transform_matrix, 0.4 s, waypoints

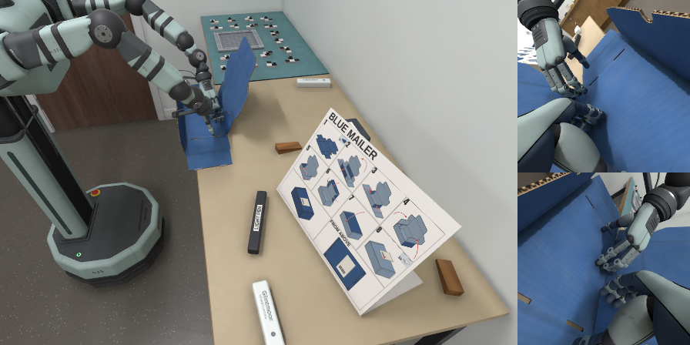R 594 -89 817, 23 -9 -97, 28 96 -2, 60, tips 12 3 104, 18 75 105, 3 75 105, -10 77 102. L 577 51 793, 2 -2 -100, -29 96 -2, 81, tips 13 8 103, 18 -87 105, 3 -87 105, -11 -87 102. Base. Camera 598 -1027 1511, 12 69 -71, 99 -16 1
right matrix: -0.930 0.284 0.234 0.594 0.271 0.959 -0.087 -0.089 -0.249 -0.018 -0.968 0.817; gripper: 0.060; thumb: 0.012 0.003 0.104; index: 0.018 0.075 0.105; middle: 0.003 0.075 0.105; ring: -0.010 0.077 0.102
left matrix: -0.956 -0.294 0.021 0.577 -0.294 0.956 -0.018 0.051 -0.014 -0.024 -1.000 0.793; gripper: 0.081; thumb: 0.013 0.008 0.103; index: 0.018 -0.087 0.105; middle: 0.003 -0.087 0.105; ring: -0.011 -0.087 0.102
base: 0.000 0.000 0.000

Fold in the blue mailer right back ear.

right matrix: -0.930 0.284 0.231 0.595 0.271 0.959 -0.087 -0.089 -0.247 -0.019 -0.969 0.816; gripper: 0.061; middle: 0.003 0.076 0.105; ring: -0.010 0.076 0.102
left matrix: -0.952 -0.305 -0.003 0.576 -0.305 0.952 0.003 0.051 0.002 0.004 -1.000 0.779; gripper: 0.080; thumb: 0.015 0.003 0.104; middle: 0.000 -0.093 0.105
